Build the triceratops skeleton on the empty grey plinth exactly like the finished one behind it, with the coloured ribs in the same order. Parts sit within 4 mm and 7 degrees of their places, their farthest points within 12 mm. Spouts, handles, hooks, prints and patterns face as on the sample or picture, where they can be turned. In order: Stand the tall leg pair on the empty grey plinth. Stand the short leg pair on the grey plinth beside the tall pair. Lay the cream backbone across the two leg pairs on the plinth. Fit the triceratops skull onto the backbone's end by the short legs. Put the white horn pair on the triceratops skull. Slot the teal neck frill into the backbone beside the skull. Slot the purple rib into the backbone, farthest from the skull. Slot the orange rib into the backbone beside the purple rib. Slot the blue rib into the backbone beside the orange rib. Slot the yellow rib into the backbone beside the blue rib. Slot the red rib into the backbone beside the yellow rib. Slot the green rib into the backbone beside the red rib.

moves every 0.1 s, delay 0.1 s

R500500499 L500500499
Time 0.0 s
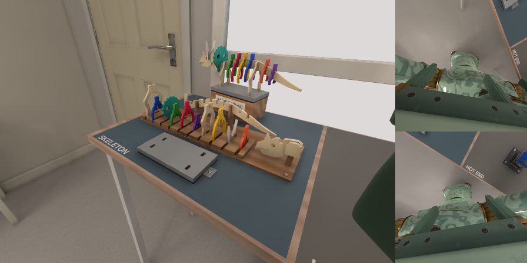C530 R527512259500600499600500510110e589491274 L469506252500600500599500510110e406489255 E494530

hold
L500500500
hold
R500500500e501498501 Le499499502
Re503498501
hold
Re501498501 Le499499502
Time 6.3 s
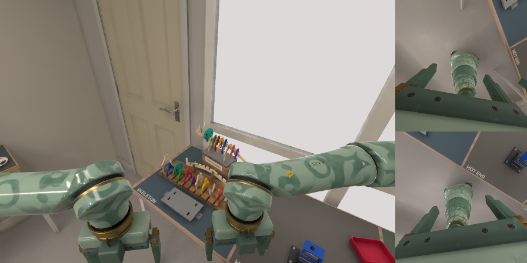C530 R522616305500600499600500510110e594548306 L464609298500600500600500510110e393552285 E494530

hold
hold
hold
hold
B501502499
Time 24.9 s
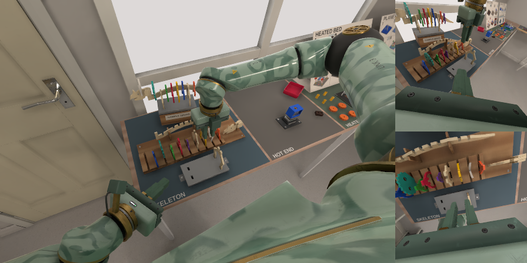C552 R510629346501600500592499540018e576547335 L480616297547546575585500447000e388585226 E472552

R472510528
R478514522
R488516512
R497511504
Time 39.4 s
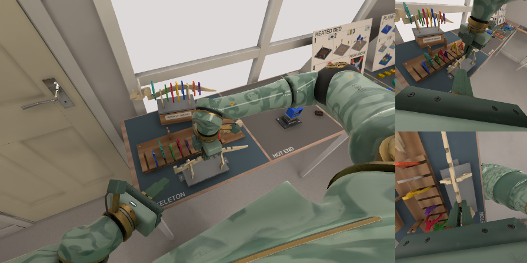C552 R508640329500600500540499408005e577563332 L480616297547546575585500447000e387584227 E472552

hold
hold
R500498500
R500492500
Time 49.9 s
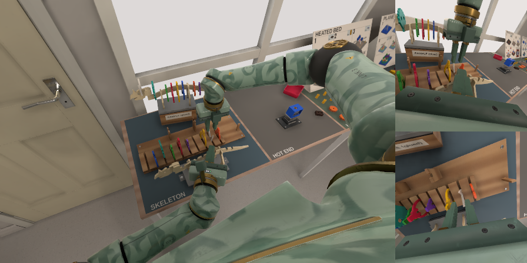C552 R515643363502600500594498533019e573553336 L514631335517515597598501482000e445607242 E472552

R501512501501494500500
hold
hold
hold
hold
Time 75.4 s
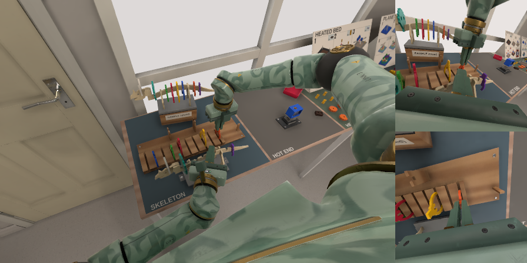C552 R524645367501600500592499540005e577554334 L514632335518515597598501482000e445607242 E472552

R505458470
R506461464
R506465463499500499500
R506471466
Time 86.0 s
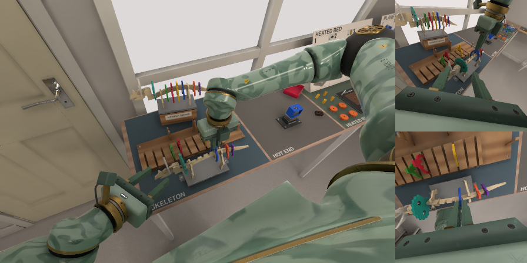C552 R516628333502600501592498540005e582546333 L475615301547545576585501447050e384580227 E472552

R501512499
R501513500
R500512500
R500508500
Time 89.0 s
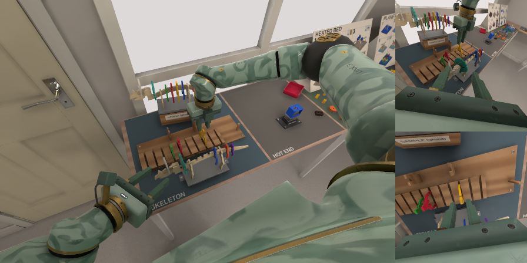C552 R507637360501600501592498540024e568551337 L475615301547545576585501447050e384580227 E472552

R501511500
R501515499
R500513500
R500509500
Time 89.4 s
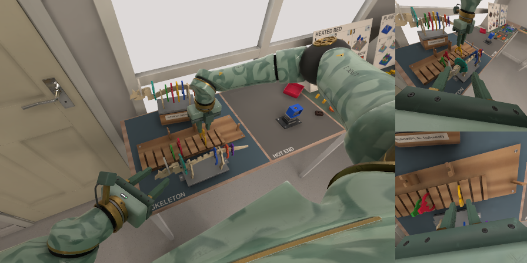C552 R507641360501600501592498540024e567553337 L475615301547545576585501447050e384580227 E472552

hold
hold
R500499499500500500476
hold
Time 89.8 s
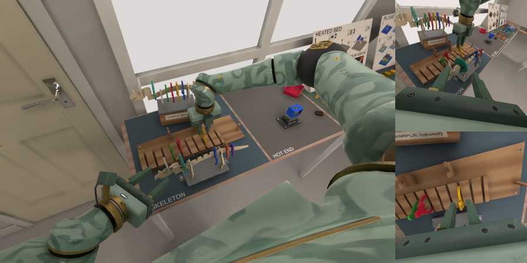C552 R507643360501600501591498540024e567554337 L475615301547545576585501447050e384580227 E472552

hold
hold
R500498500
R500491500
R500482499
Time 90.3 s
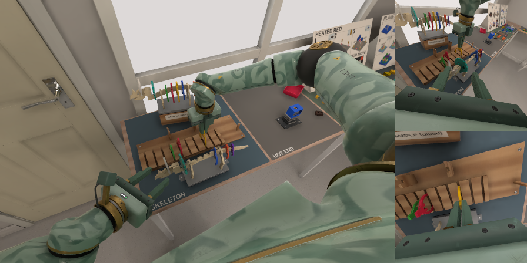C552 R507643360501600501591498540005e567554337 L475615301547545576585501447050e384580227 E472552

R500467497
R501455493
R502449485
R503451476
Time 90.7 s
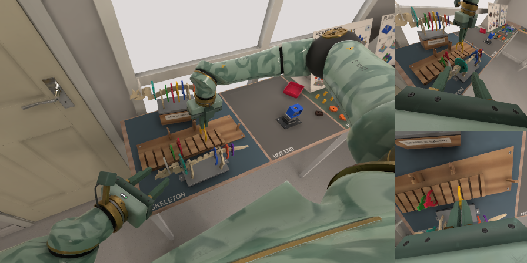C552 R507631359501600501592499540005e570547337 L475615301547545576585501447050e384580227 E472552

R505458466
R506466460
R505478461
R504488466
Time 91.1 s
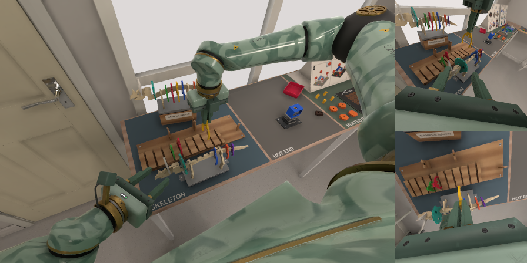C552 R508613347501600501592499540005e577538335 L475615301547545576585501447050e384580227 E472552

R504499471
R504509475
R503526480
R502539486
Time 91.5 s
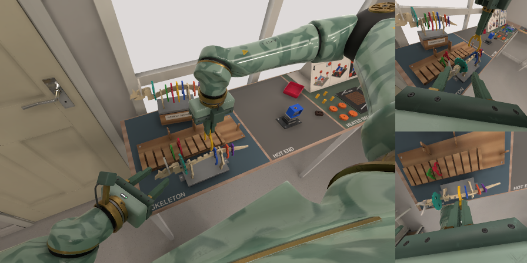C552 R510612335501600501592499540005e580538335 L475615301547545576585501447050e384580227 E472552

R501537493
R501526497
R500512499
hold
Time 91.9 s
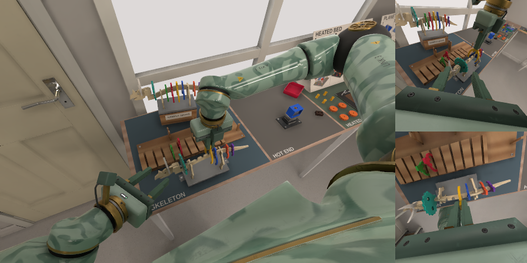C552 R511626331501600501592499540005e578545335 L475615301547545576585501447050e384580227 E472552

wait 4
R500499500
hold
hold
hold
R500501500
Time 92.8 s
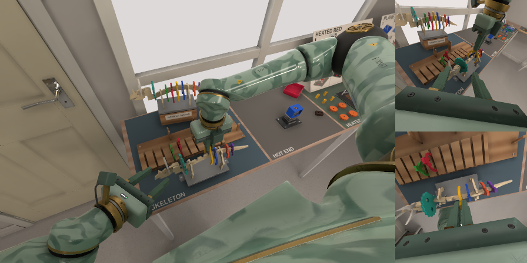C552 R511626331501600501592499540005e578546335 L475615301547545576585501447050e384580227 E472552

R500503500
R500506500
R500507500
R500508499
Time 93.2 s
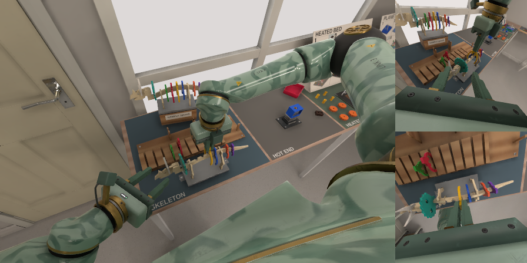C552 R510628331501600501592499540005e578546335 L475615301547545576585501447050e384580227 E472552

R500509499
R500510500
R500511500
R501512500
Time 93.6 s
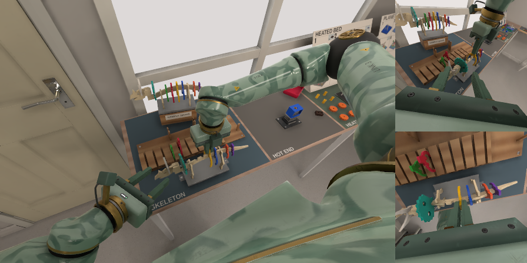C552 R510632331501600501592499540005e577548335 L475615301547545576585501447050e384580227 E472552

R500511500
R500506500
hold
hold
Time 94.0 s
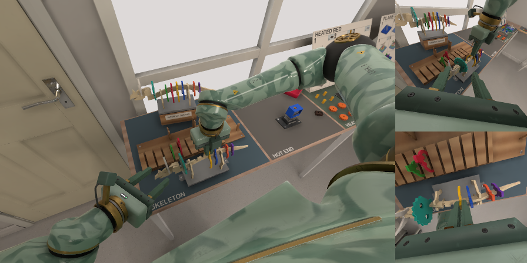C552 R510634331501600501592499540005e576550335 L474615301547545576585501447050e384580227 E472552

R500502500
R500500500500500500510
R500500500500501500509
hold
hold
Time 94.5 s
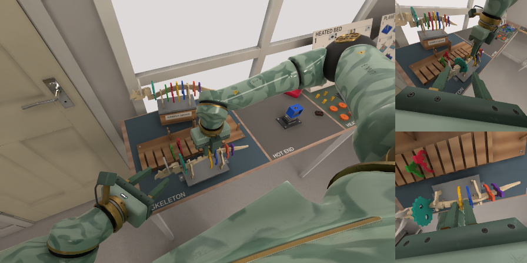C552 R511634331501600501592499539014e576550335 L475615301547545576585501447050e384580227 E472552

R500498499
R500493500
R499485501
R493476505
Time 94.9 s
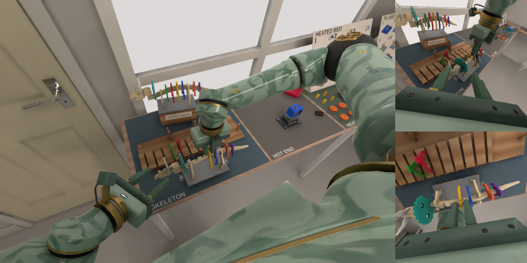C552 R510633331501600501592499539014e576549335 L475615301547545576585501447050e384580227 E472552

R487473509500500500510
R482482512
R481494512
R480503513
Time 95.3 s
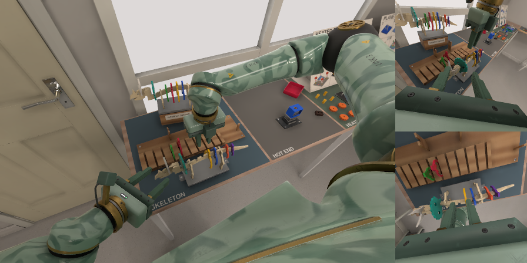C552 R505624335501600501592499539024e574545336 L475615301547545576585501447050e384580227 E472552

R477506516
R470510520500499500500
R463514525
R463518525
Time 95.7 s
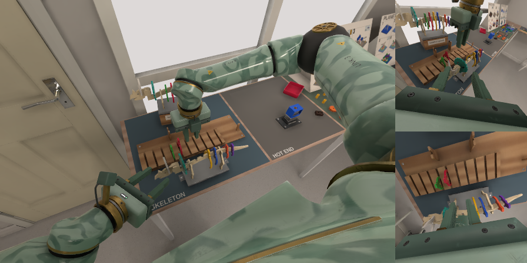C552 R494628342501600500592499540024e563546338 L474615301547545576585501447050e384580227 E472552

R468521522
R480520514
R492517506
R499510501
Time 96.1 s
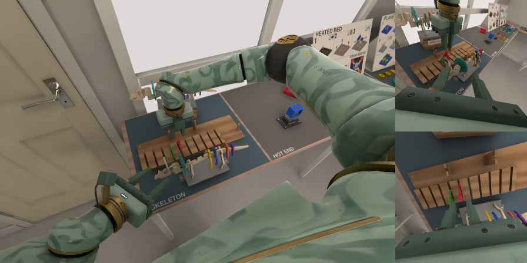C552 R483636350502600500592498540024e549552338 L475615301547545576585501447050e385580227 E472552

hold
R500500500
hold
R500500500
R501505500
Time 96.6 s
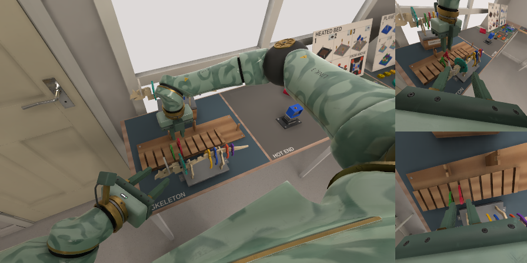C552 R483638350501600501591498540024e548554338 L475615301547545576585501447050e384580227 E472552

R501511499
R500514499
R500513499
R500508500
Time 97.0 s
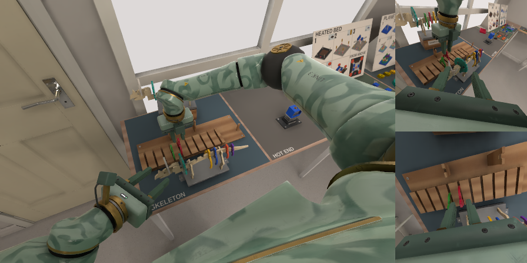C552 R483642350501600501591499540024e547556337 L475615301547545576585501447050e384580227 E472552

hold
hold
R501500500500500500476
hold
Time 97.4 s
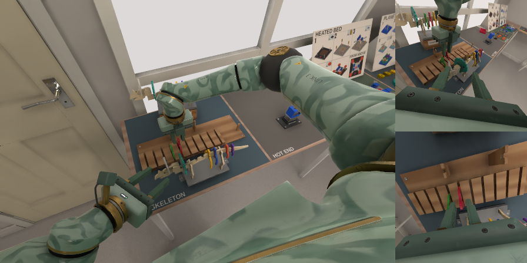C552 R483644350501600501591498540024e546557337 L475615301547545576585501447050e384580227 E472552

hold
hold
R500498499
R500492499
R501484499
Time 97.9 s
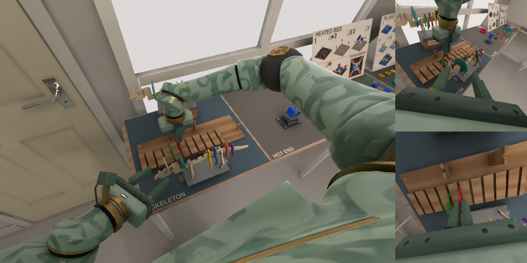C552 R483644350501600501591498540005e547557337 L475615301547545576585501447050e384580227 E472552

R507473493
R514464486e524481504
R522460480
R526460476
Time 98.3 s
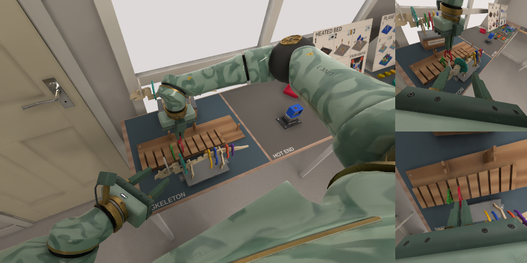C552 R486634347501600501591499540005e552551338 L475615301547545576585500447050e385580227 E472552

R527462474
R525466475
R521474479
R517482484
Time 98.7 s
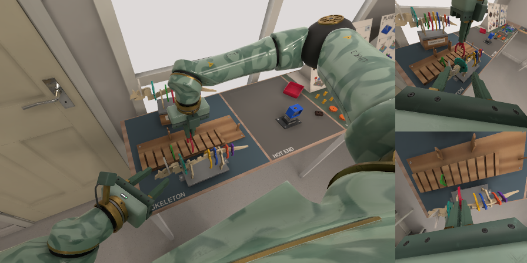C552 R496618338501600501592499540005e565542338 L474615301547545576585501447050e384580227 E472552

R516490485
R517499484
R514518486
R509534491
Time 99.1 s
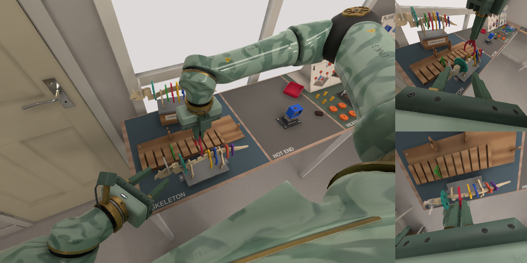C552 R503614331501600501592499540005e572540337 L475615301547545576585500447050e384580227 E472552

R504534495
R502524499
R501511500
hold
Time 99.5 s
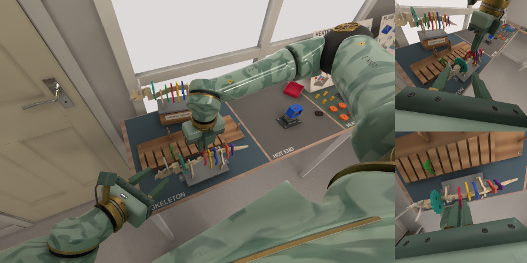C552 R505626329501600500592499540005e573546336 L475615301547545576585500447050e384580227 E472552

hold
hold
R499502500
R499504500500501500500
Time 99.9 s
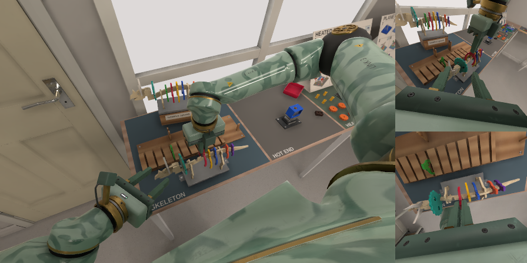C552 R505627329501600501592499540005e573547336 L475615301547545576585501447050e384580227 E472552

R500505499
R500506500
R500508500
R500509500
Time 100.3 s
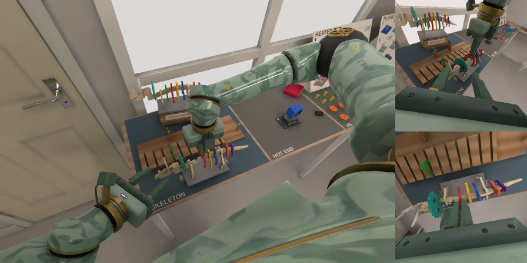C552 R505629329501600501592499539005e572548336 L475615301547545576585501447050e384580227 E472552

R500510499
R500511499
R500511500
R500510500
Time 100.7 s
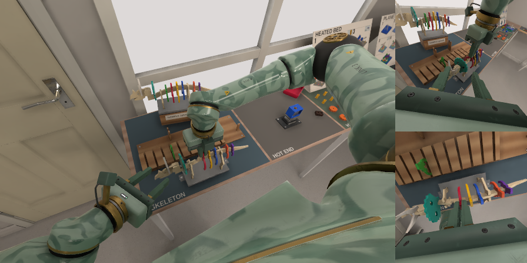C552 R505634329501600500592499539005e571550336 L474615301547545576585501447050e384580227 E472552

R500506500
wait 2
R500502500
R500501500500500500510
R500500500500500500509
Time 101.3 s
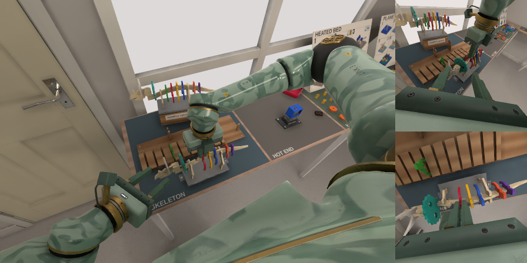C552 R505635329501600501592499540005e571551336 L474615301547545576585501447050e384580227 E472552

hold
hold
hold
hold
R500499500
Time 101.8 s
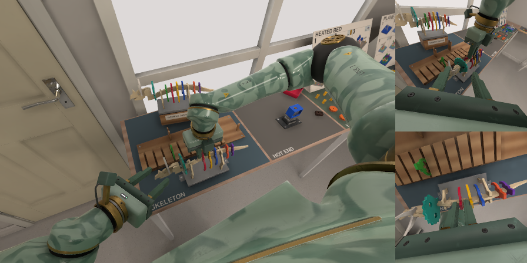C552 R505635329501600501592499540014e571551336 L475615301547545576585501447050e384580227 E472552

R500492500
R499484500
R493475503
R486470507500500500510
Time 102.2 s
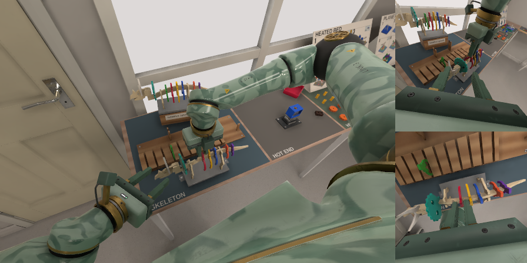C552 R505631329501600501592499539014e571549336 L474615301547545576585501447050e384580227 E472552

R481480509
R480495510
R478506511
R475510513
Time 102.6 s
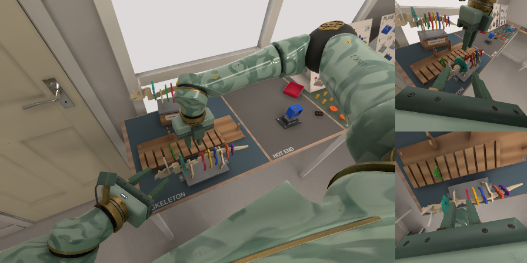C552 R497625333501600500592499539024e566546338 L475615301547545576585501447050e384580227 E472552

R468515517
R462519519
R462524520500499501500
R467526517
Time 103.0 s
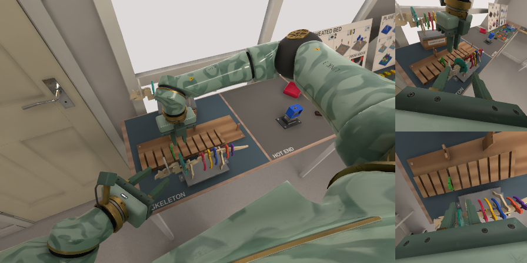C552 R483632340502600500592498539024e552550339 L475615301547545576585501447050e384580227 E472552

R479524511
R491519505
R498510502
R500503500
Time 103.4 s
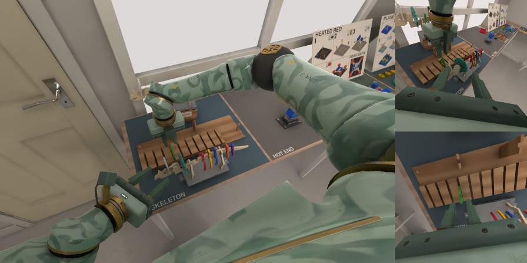C552 R476641344501600500592499540024e542556337 L475615301547545576585501447050e384580227 E472552

hold
hold
R501505500
R501511499
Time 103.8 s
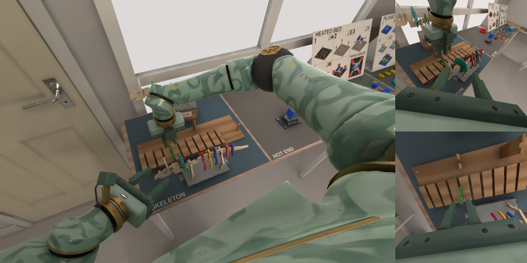C552 R476641344501600500592499540024e542557336 L475615301547545576585501447050e384580227 E472552

R501514499
R500512499
R500507500
hold
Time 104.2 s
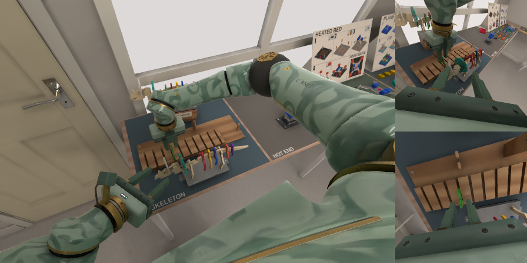C552 R476646344501600500592499540024e541559336 L474615301547545576585501447050e384580227 E472552

hold
R500499499501500500476
hold
R500500500500500500500
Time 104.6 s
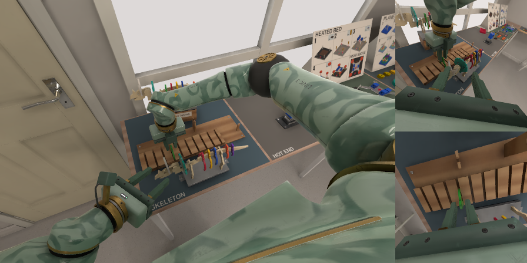C552 R476647344501600501592499540006e541560335 L474615301547545576585501447050e384580227 E472552

R500500500
R500498500
R500491499
R500482499
